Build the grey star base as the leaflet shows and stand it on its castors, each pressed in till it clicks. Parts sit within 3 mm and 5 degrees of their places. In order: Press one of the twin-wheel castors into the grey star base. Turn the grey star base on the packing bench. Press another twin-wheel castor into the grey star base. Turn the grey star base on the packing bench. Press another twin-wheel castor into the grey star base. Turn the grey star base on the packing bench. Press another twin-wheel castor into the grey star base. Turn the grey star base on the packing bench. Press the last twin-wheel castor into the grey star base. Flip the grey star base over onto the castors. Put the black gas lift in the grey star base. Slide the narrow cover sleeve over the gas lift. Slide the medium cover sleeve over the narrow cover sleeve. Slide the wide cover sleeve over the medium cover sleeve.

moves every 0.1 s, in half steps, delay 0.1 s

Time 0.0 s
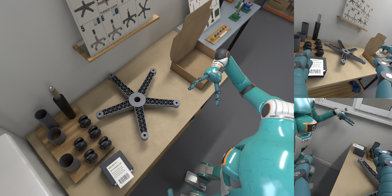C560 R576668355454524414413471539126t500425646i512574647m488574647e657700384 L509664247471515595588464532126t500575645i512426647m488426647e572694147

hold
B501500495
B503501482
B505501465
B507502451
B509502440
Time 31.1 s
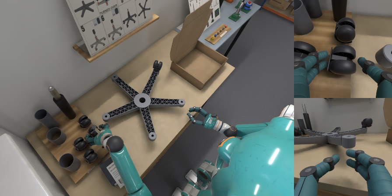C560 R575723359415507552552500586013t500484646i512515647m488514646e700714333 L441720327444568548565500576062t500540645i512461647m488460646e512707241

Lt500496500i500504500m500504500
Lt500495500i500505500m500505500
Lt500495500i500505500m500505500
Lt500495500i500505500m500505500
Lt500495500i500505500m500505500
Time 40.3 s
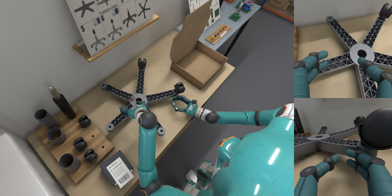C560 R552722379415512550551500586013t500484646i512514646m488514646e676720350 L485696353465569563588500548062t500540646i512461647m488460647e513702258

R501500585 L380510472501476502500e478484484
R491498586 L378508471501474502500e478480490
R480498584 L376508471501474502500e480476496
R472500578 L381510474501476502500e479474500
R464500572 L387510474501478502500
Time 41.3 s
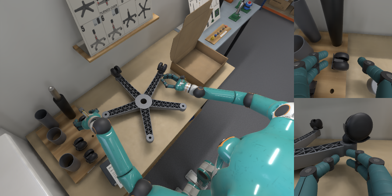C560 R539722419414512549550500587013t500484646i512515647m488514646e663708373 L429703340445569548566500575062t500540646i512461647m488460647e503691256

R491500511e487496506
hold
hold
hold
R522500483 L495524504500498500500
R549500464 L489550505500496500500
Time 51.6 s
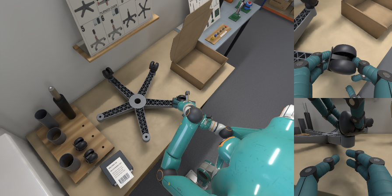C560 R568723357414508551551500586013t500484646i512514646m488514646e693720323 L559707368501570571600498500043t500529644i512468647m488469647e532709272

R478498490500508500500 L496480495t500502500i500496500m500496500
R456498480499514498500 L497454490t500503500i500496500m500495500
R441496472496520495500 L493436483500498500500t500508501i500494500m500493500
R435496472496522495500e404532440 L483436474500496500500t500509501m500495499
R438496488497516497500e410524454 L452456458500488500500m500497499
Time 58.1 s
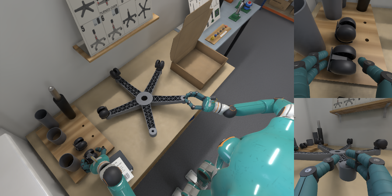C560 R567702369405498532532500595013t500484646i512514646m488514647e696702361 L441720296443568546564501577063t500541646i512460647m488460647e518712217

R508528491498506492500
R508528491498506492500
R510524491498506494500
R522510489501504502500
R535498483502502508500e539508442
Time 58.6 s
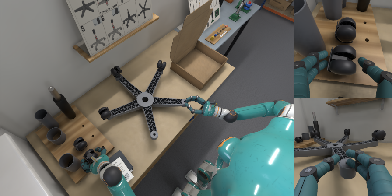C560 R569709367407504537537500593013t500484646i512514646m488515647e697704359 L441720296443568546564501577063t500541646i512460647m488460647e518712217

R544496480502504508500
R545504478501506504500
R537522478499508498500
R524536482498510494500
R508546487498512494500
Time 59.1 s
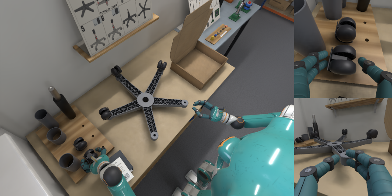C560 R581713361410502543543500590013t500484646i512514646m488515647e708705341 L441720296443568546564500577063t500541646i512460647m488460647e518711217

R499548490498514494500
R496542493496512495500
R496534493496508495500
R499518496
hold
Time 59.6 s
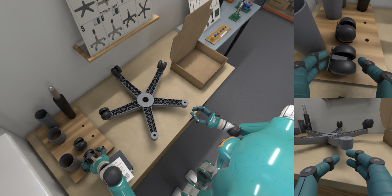C560 R580723359414507551551500586013t500484646i512514646m488515647e705710333 L441720296443568546564501577063t500541646i512460647m488460647e518711217

hold
R500500500
Lt500496500i500504500m500504500
Lt500495500i500505500m500505500
Lt500495500i500505500m500505500
Lt500495500i500505500m500505500
Lt500495500i500505500m500505500
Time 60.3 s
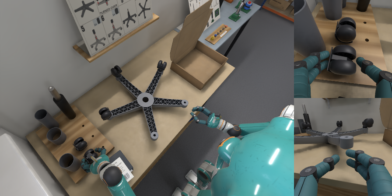C560 R580723359414507551551500586013t500484646i512514646m488515647e705710333 L441720296443568546564501577055t500536646i512464647m488464647e518711217

Lt500495500i500506500m500505500
Lt500499500i500501500m500505500
Lt500501500m500506500
hold
Lt500493499i500506499m500505499
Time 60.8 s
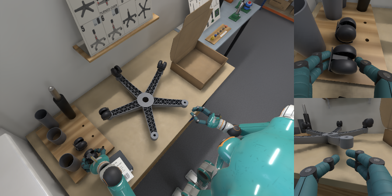C560 R580723359414507551551500586013t500484646i512514646m488515647e705710333 L441720296443568546564501577049t500534646i512467647m488468647e518711217

Lt500477494i500517496m500516496
Lt500465486i500527491m500526491
L501496502t500464484i500530490m500531489
L501476502t500465484i500532489m500533488
L501450502t500467486i500533489
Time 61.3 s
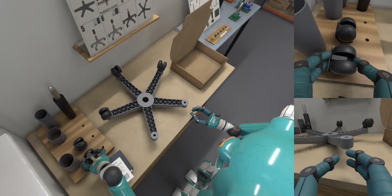C560 R580723359414507551551500586013t500484646i512514646m488515647e705710333 L441720296444569546564501577042t500528644i512468647m488469647e517711217

L508426506502504499500
L519414513502510499500
L541416523500516500500
L564428537499520498500e473476515
L586456549499520498500e485490519
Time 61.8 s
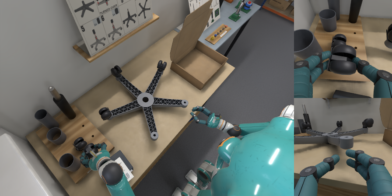C560 R580723359414507551551500586013t500484646i512514646m488515647e705710333 L447701299447568551569500572042t500528644i512468647m488469647e511706219

L599480557500520500500
L605492562500522500500
L608494565499522498500
L609498562499520498500
L607498563499520498500
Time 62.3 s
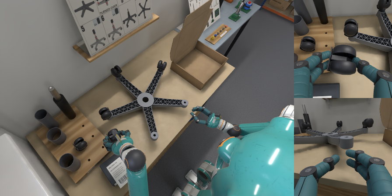C560 R580723359414507551551500586013t500484646i512514646m488515647e705711333 L474695315458569559582500557042t500528644i512468647m488469647e511707228

L607498563499522498500e508506552
L607496563499522498500e508504554
L607496563500522500500e515504562
L610496564500520500500e519504567
L609498562499520498500e521502569
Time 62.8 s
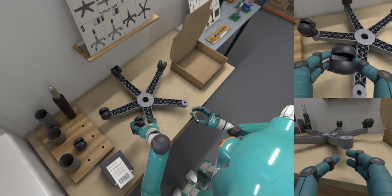C560 R580723359414507551551500586013t500484646i512514646m488515647e705711333 L505694332471569566592500540042t500528644i512468647m488469647e514709243

L609498562501522497500e526500569
L609498562499522498500e530498570
L607496561499520498500t500468487i500533488m500534487e533492572
L607496561499520498500e536490568
R500502500 L605500562500520500500e539490565
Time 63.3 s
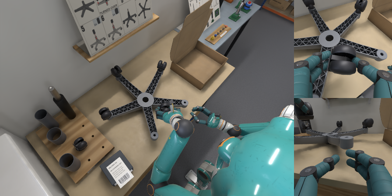C560 R580723359414507551551500586013t500484646i512514646m488515647e705711333 L535694350485570570598499522042t500528644i512468647m488469647e522708263

L600500559502520499500e539490557
L592504553501518497500e538492549
L584508547499518498500e536492541
L574516542500516500500e533496532
L551522528502510499500e523502514
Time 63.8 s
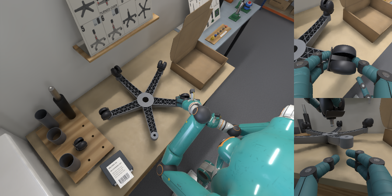C560 R580723359414507551551500586013t500484646i512514646m488515647e705711333 L562695365499570571600498504042t500528644i512468647m488469647e533705278

L528526516502506499500
L510516505
L504508501
L500500500
hold
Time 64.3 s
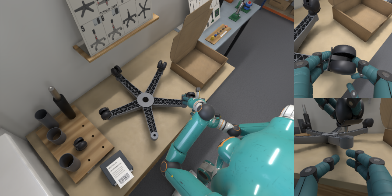C560 R580723359414507551551500586013t500484646i512514646m488515647e705711333 L570700370502570572600498498042t500528644i512468647m488469647e536706280

hold
hold
R487512506499502498500 L502502499496500501500
R474522512496502495500 L503506501494500502500
R471526513496500493500 L503506501
R471526513496500495500 L500506500
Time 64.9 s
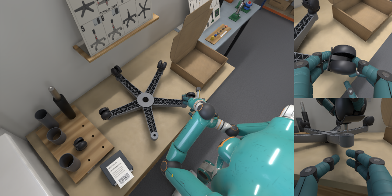C560 R577726361415509552552500585013t500484646i512514646m488515647e702713334 L570700370502571570600499499042t500528644i512468647m488469647e536705281

R473518515 L500508500
R473508515499500498500 L500512500
R474502517 L500516500
R475502514 L500518500
R484500509 L499520498
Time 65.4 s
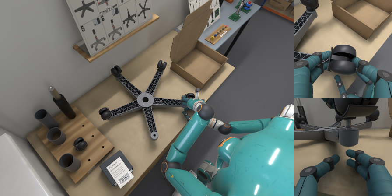C560 R570730365415512551552500586013t500484646i512514646m488515647e694716339 L571703370502571570600499498042t500528644i512468647m488469647e537707279

R494496502 L499520498
R500494500 L500522500
R502494499 L500526500
R500494500 L498536501
R498488501 L497540499
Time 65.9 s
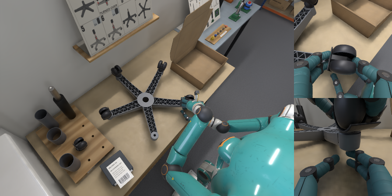C560 R568730366415513551552500586013t500484646i512514646m488515647e692717341 L571708370502570571600499498042t500528644i512468647m488469647e537709276

L496538499t500466485i500531490m500531489
L494534500
R499490503i500499500 L494518500e493498498
R500498500 L493502498
R512502492 L496496499
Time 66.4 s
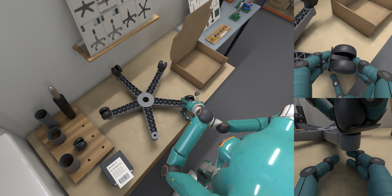C560 R568730366415513551552501586013t500484646i512514646m488515647e692717340 L571708370501570571600500499042t500528644i512468647m488469646e537709276

R528502483 L496492499
R537496472503500501500 L488492495
R533490465504500507500 L476492491500496500500
R511486467504500505500 L469494487
R489484472 L467496487500494500500
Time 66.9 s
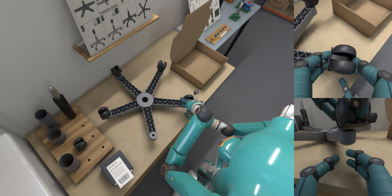C560 R574727361415508552552500586013t500484646i512514647m488515647e699715334 L569706369502571570600499499041t500527644i512468647m488469647e536708277

R480484477 L469496487500494500500
R481486479 L471496488500494500500
R490492486 L483498493500494500500
R496498495
hold
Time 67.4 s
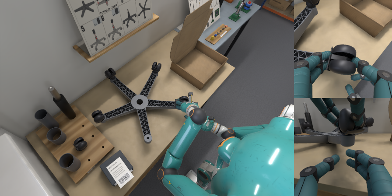C560 R571723355415508552552500586013t500484646i512514647m488515647e695718331 L562705366500571570600498501041t500527643i512468647m488469647e533709273

R500500500
Lt500475491i500525493m500525493
L499506498t500491498i500509499m500509499
L499512498t500501500i500499500m500499500
Lt500502500i500498500m500498500
R496500499 L497500499t500502500i500496500m500496500
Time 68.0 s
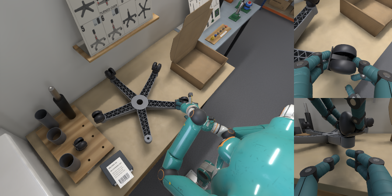C560 R571723354415508552552500586013t500484646i512514647m488515647e695718331 L562707366500571570600498502045t500530644i512467648m488468647e533710272

R478500490500508500500 L499478496t500502500i500495500m500495500e492488513
R458498480499516498500 L498452492t500508501i500494500m500493500e488478523
R443496472496520495500 L488436483499498503500t500510501i500496499m500495499
R437494471496520495500 L476434476499496504500
R442496489497516497500 L442458468498488507500t500503500
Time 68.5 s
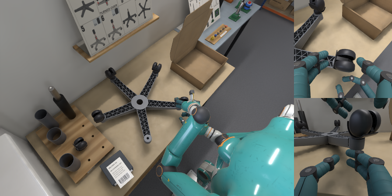C560 R561722350421510561561500579013t500484646i512514647m488515647e684725324 L560696363497571570600500504061t500539645i512461647m488461647e531706276

R450498509497512497500 L408484459495482510500t500500501
R463500522 L392500454495480512500e448494455
R475500529 L387506453496480514500e447494445
R494498533 L390508455496480514500e453496443
R508500539500498500500 L388508455496478514500e457496442
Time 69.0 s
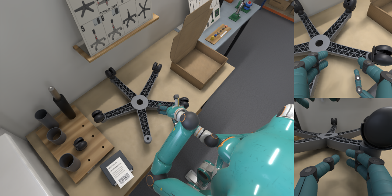C560 R551722354426513566567500574013t500484646i512514647m488515647e667730320 L532693351478572566597511521063t500540646i512460647m488460646e520703269

R518502551500486500500i500501500 L388510455496478514500e461494443
R520500563500474500500 L388508455496480514500
R519498582500472500500 L388508455494480514500
R517498595500478500500 L385508454494478514500
R511498601500488500500i500502501 L385510454496478514500e474486443
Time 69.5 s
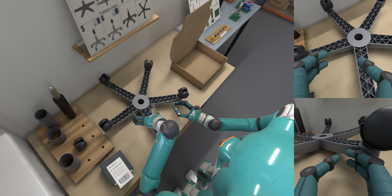C560 R555722372416512553553500585013t500484646i512513646m488515647e677723341 L501695339457571556589524538063t500540646i512460647m488460646e510702252

R503498604 L388510455496480514500e476486443
R494498602 L388508455496480514500e480486450
R483500601i500501500 L387508453496478514500e483486453
R469500596 L388508455497478516500e485486459
R457498591 L388510455496480514500e487486464
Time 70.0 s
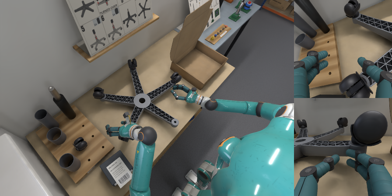C560 R553722399414512550550499587013t500484646i512514647m488515647e679713360 L469697326438566543576537554063t500540646i512460647m488460646e503698238

R447500586 L385510454496480514500e489486470
R443500579e436476549 L388508455498478515500e491486478
R445500567e437478540 L397512459498482513500e493488483
R453500558e445478532 L409516463497486509500e494490487
R466500544e458480528 L433518473498490507500e497494490
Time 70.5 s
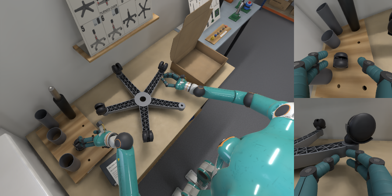C560 R539722421414512550550499587013t500484646i512515646m488515647e663708373 L438700314424558528560547565063t500540646i512460647m488460646e500694230

R478500532e472484519 L461520483
R488500516e484494509 L483516493
Re494498502 L495504497
R500500500 L500500500
hold
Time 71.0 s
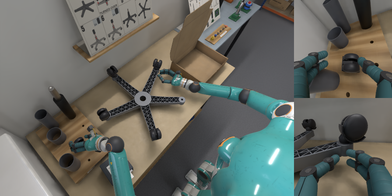C560 R534722427414513550550499587013t500484646i512515647m488515647e656705377 L430703310422557525557549566063t500540646i512460647m488460646e500693229

hold
hold
R521500485 L496516501500496492500
R544500467 L490532503501492483500
R567500452 L489540504502490480500
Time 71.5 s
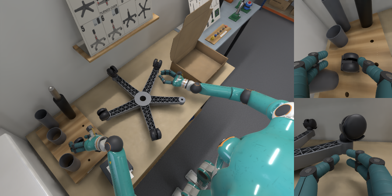C560 R537722424414513550550499587013t500484646i512515647m488515647e658705377 L429706310424560524557546568063t500540646i512460647m488460646e500693230

R582500441 L488542502500492481500
R591500434 L490544503500494487500
R594500433 L492540502
R596500431 L494534502
R591500430501500502500 L494526500
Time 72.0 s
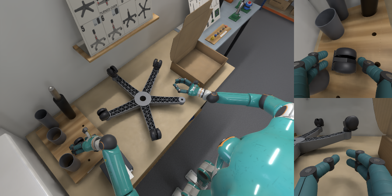C560 R561722407414513550550499586013t500484646i512515647m488515647e682705369 L427718311430569520558539571063t500540646i512460647m488460646e501695235

R582502420 L497516499
R568502408501500502500e568512410 L500506500
R541504395501500504500e544528400
R516504390504502505500
R495504390504502505500
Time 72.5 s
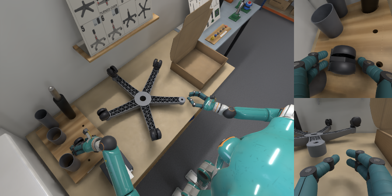C560 R579723382414511550551500586013t500484646i512515647m488515647e703706347 L426720311430568520558539571063t500540646i512460647m488460646e502696235

R485504398504500505500
R484504421
R488504447501500502500
R494502475
hold
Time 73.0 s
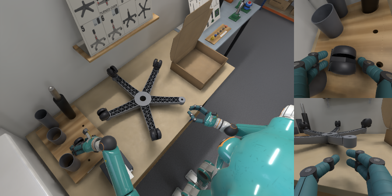C560 R576723361415507552552500585013t500484646i512515647m488515647e701715327 L426720311430568520558539571063t500540646i512460647m488460646e502696235

hold
hold
Lt500495500i500505500m500505500
hold
Lt500495500i500505500m500505500
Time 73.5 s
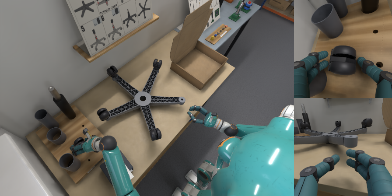C560 R576723361415507552552500586013t500484646i512515647m488515647e701715326 L426720311430568520558539571058t500538646i512462647m488462646e502696235

R499500498 Lt500495500i500505500m500505500
Lt500495500i500505500m500505500
Lt500494500i500505500m500505500
Lt500494500i500505500m500505500
Lt500492498i500505499m500505499
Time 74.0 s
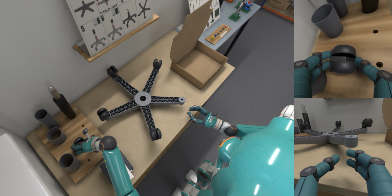C560 R576723360415507551552500586013t500484646i512515647m488515647e701715326 L426720311430568520558539571047t500532646i512468647m488468647e502696235

Lt500479493i500516496m500516496
Lt500467485i500526491m500527491
L500488500t500465484i500528491m500530490
L500466500t500466484i500530490m500532489
L505440503500504500500m500533489e482474497
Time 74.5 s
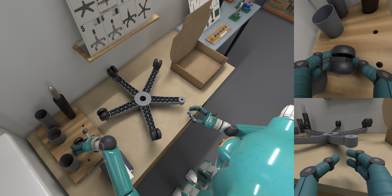C560 R576723360415507551552500586013t500484646i512515647m488515647e701715326 L426717311430568520558539571040t500526644i512470646m488468647e501695235

L512422505499510498500t500468486e479466492
L528416510499516498500e482470491
L550420512499522498500e487478485
R500502508 L575436512499524498500e494490481
R502500520 L598464513499524498500e504506480
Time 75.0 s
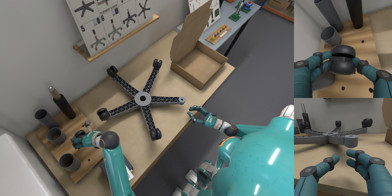C560 R576723361415507551552500586013t500484646i512515647m488515647e701715326 L435698313434569529568539562040t500526644i512470646m488468647e497689233

R500500521 L612484518500524500500e509518482
R499500511 L618494522501524497500e512522490
L620498528501524497500e511520503
L616498535499526498500
L614500544499528498500
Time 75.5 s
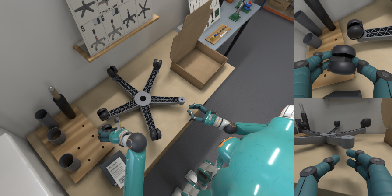C560 R576723364415507551552500586013t500484646i512515647m488515647e701715329 L466694320443569544581538545040t500526644i512470646m488468647e499693230

L612498551499528498500
L607498555499526498500
L608498557501528497500e510506551
L604498558501528497500
L602498560499528498500
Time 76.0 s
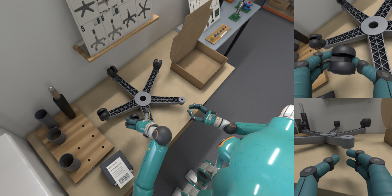C560 R576723364415507552552500586013t500484646i512515647m488515647e701715329 L497694334457570557590537522040t500526644i512470646m488468647e503696242

L603498562499528498500
L605498562501530497500e522500564
L602498560501530497500t500469487m500533488e523496562
L603496562499528498500e529494566
L601496563499528498500e531494568
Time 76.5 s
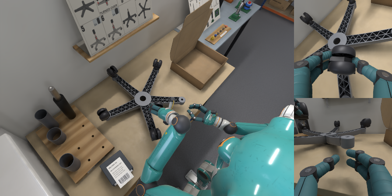C560 R576723364415507552552500586013t500484646i512515647m488515647e701715329 L526693351475570566593536497040t500526644i512470646m488468647e509697260

L601498561501528497500e532494563
L597502556501528497500e534494556
L591502551501526497500e534494550
L585508545499524498500e534496542
L579512538499522498500e534498536
